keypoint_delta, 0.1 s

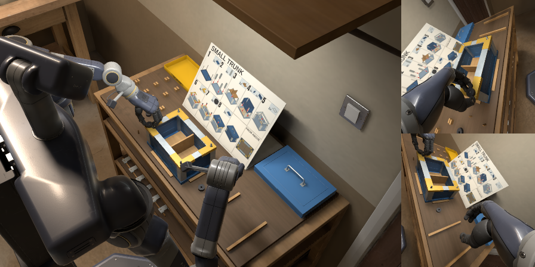R 66 1004 665, 0 100 0, 25 0 97, 34, tips 15 22 124, 23 71 126, 7 72 125, -10 40 66, -21 39 59. L -192 1085 982, 0 100 0, -98 0 20, 19, tips 16 -30 124, 24 -65 125, 6 -62 125, -10 -40 66, -21 -39 59. Base. Camera 1222, 0 76 65, 100 0 0

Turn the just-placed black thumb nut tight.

R499500501499499495501499504t500500501r500500499l499500499 L500499500521501503479501498t502475490i498514495m500512494r500500497l500500498 B500500500
